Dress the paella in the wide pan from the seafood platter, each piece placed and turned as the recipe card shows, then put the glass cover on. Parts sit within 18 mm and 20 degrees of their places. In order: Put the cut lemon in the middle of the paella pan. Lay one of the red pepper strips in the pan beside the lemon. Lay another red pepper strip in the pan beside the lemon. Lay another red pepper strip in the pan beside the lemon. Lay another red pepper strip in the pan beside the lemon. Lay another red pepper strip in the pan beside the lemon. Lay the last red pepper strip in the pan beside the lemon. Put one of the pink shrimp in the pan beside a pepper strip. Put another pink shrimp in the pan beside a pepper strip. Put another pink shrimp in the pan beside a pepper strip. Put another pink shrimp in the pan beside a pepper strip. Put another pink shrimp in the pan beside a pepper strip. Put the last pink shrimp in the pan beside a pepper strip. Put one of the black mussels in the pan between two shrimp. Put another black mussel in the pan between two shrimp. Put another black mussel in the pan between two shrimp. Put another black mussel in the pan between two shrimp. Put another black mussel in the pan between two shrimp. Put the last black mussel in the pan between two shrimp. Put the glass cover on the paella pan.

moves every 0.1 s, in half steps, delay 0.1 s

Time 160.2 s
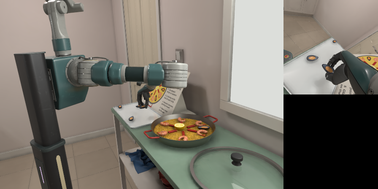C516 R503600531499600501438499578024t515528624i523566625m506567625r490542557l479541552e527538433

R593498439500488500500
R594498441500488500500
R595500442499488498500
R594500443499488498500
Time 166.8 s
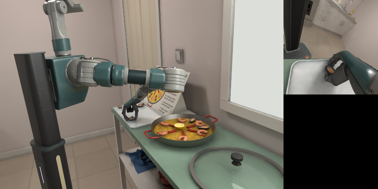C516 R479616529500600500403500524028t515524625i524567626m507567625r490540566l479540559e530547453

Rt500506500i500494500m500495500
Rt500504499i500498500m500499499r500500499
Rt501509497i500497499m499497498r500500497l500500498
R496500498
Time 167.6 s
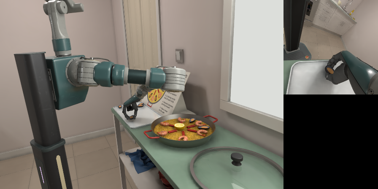C516 R478612528499600500403499524023t515527625i524564626m507565626r490540562l479540556e530545452

R515452474500506500500
R528456452500508500500r500501498l500500498
R542462432500510500500
R550472420500510500500
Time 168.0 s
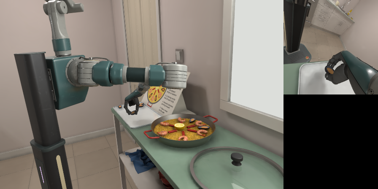C516 R484603519499600500404499530023t515526625i524564626m506564626r490540559l479541553e529540439

R553482415499510498500r499501499l500501499
R552488413497508500500
R554494412498508501500
R554498412500510500500t500510498r500501499
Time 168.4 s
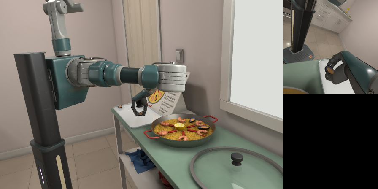C516 R496600501499600500407499536023t515526625i524564626m506564626r490541558l478541553e521537416

R555500411499510498500
R555500411499510498500
R555500413499510498500
R555500413499508498500
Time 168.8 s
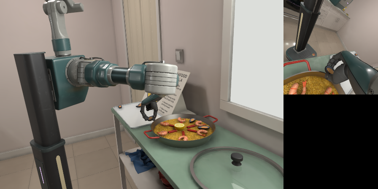C516 R508600481500600501410499543023t515526625i524564626m506564626r490542558l478541552e510532399

R555500413498508501500e454492450
R554504412498510501500e456494458
R553506415499510498500e462498464
R549510421499508498500e469496474
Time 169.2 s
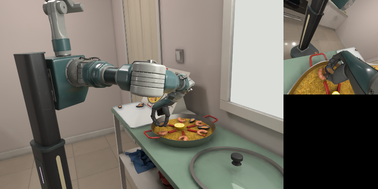C516 R520601462499600500413499549023t515526625i524564626m506564626r490542558l478541552e500531390

R540514436499508498500
R526512457499508498500
R510506481
hold
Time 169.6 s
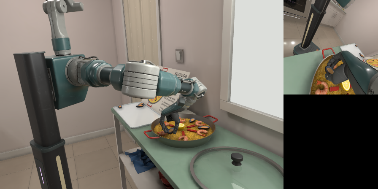C516 R526603452500600501416499554023t515526625i524564626m506564625r490542558l478541552e497530387

hold
hold
hold
R497510500
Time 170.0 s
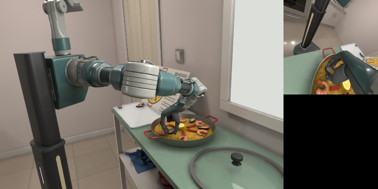C516 R526603453500600500415500553023t515526625i524564626m506564625r490542558l478541552e497530387

R497522500
R498528501
R498528501
R497524500
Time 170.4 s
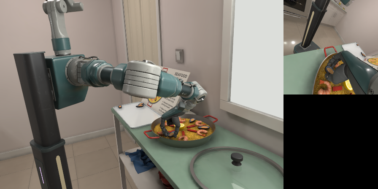C516 R526609453500600500415500553023t515526625i524564626m506564625r490542558l478541552e498530388

R498516501500500500500
R498508501
hold
Rt499510498m500496499
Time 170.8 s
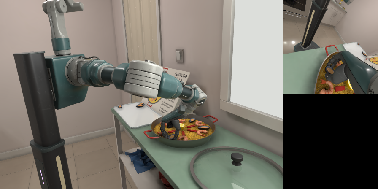C516 R526610453500600500415500553023t515526625i524564626m506564625r490542558l478541552e499530389

hold
Rt499508498i500497499m500497499
R497502500t500502500i500499500m500499500
R497500500t500499500i500501500m500500499
R498498501t500498500i500501500m500501500
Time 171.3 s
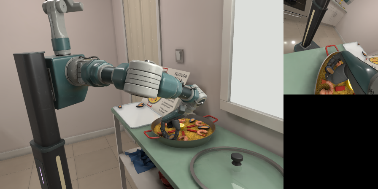C516 R526610453500600500415500553024t515526625i524564626m506565626r490542558l478541552e499530389

R498494501t500498500i500502500m500502500
R497474500t500497500i500503500m500502500
R494456505t500496500i500505500m500504500r500500501l500499501
R492456531t500498500r500500503
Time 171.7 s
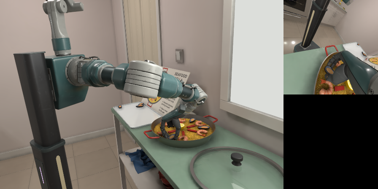C516 R526607453500600500415500553029t515523625i524567626m506567626r490542558l478541552e498530388

R487468559500502500500t500500499r500499504l501497503
R482478587500504500500t500502499r500500504l501498503
R478486603500504500500r500500503l501498503
R476492610500504500500r500500502l500500502
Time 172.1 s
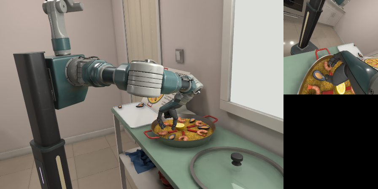C516 R524601466500600500416500555032t515523624i524570626m507570626r490541562l479539556e504531394

R473496610i500499499r500500502l500500502
R473496610500504500500r500500502
R473498610l500500502
R473498610502504499500r500499501
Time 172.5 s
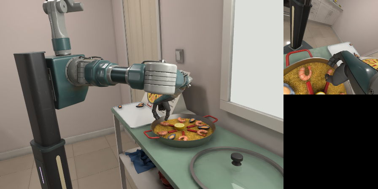C516 R519600490499600499418500557031t515523624i524569625m506570626r490541564l479538558e516534408

R474498612503504500500r500499501
R476498610503504500500
R475500609500504500500
R473500610502504499500e533506593
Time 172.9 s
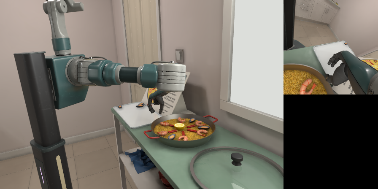C516 R514600514499600500419499559031t515524624i524569625m506570626r490540566l479538559e526538427

R473498610502504499500
R475496609502504499500
R475498609502504499500
R475500609502504499500
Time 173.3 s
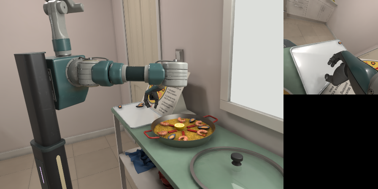C516 R509600538499600500421500561031t515524624i524569625m506570626r490540566l479538559e530539449

R473500610502504499500
R473498610500504500500e492504604
R475500609502504499500e485502605
R475502609502504499500e478504603
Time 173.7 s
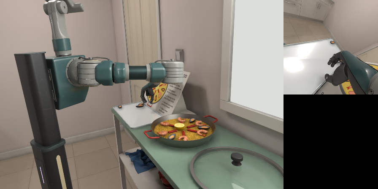C516 R505600561499600499423500563031t515524624i524569625m506570626r490540566l479538559e529540471

R475508609502504499500e469512605
R476516607e461518605
R475524600502504499500e456518596
R480534581502504499500
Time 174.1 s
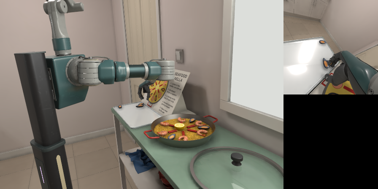C516 R500603585499600499424500565031t515524624i524569625m506570626r490540566l479538559e521543494

R487538556502504499500
R494526526
hold
R497500500
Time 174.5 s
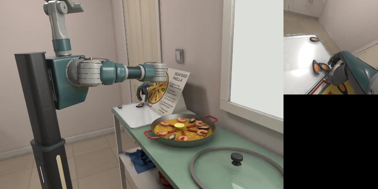C516 R498609595499600499426500567031t515524624i524569625m506570626r490540566l479538559e516546501

R496500498
hold
hold
R484510500500498500500t500499500i500502500m500502499
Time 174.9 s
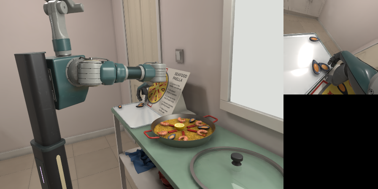C516 R498609595499600500426500567031t515524624i524569625m506570626r490540566l479538559e516546501

R472520501500496500500
R474528501
R490528501
R499524498
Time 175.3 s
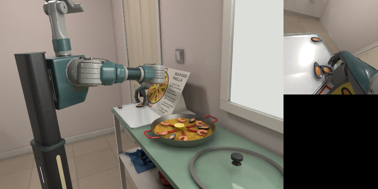C516 R494614595499600500424500566034t515523624i524571625m507572625r490540566l479538559e515549502

R499516498
R497506500
hold
hold
Rt500505500i500496500m500495500
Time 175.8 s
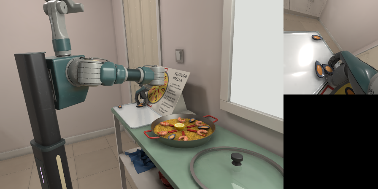C516 R494616595499600500425500566034t515522624i524571625m507572625r490540566l479538559e514550502

Rt500511500i500490500m500490500
Rt500504500i500497500m500497500
Rt500506499i499499500m500499500r500500499l500501499
Rt500507498i499500499m500499499r500500497l501501497
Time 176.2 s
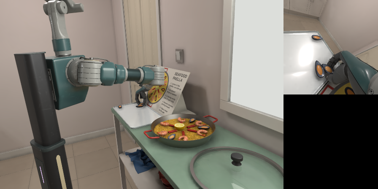C516 R494616595500600500425500566026t515526624i524567625m507567625r490540565l478539559e514550503

Rt500508498i499497499
R496496498t500506499m500497499r500500497
R496488498r500500497l500500498
R497474500l500500498
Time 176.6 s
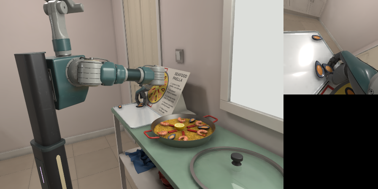C516 R494615595499600500424500566024t515528624i523567625m507567625r490540562l479539556e515550502

R499464498r500500497l500500498e504478499
R502456487502492499500m499496499l500501498e509476495
R509452471500482500500e514476485
R521454448500474500500t501506499r500501498
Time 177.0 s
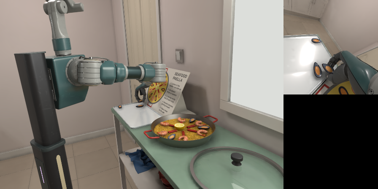C516 R495607593500600500421500561024t515528624i523566625m506566625r490540559l479540553e517545500

R531462426500470500500
R535472409500468500500
R539482401498468501500e531492434
R539490401498470501500
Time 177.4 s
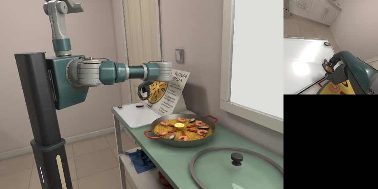C516 R503601575500600501409500542024t515528624i523566625m506566625r490541558l479540553e524542487

R540494402498470501500
R539498401498470501500
R540500400497470500500e516496439
R540500400499470498500t499506499i500497500m500497499r499501499l500501499e513492436
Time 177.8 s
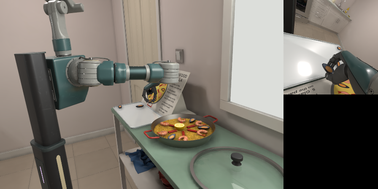C516 R512600554499600500402499521024t516528624i523566625m506566625r490541558l479540553e528542472

R540500400500468500500e511494436
R540502400498468501500e507498441
R542500401497470500500e505496441
R542500401497470500500e503494445
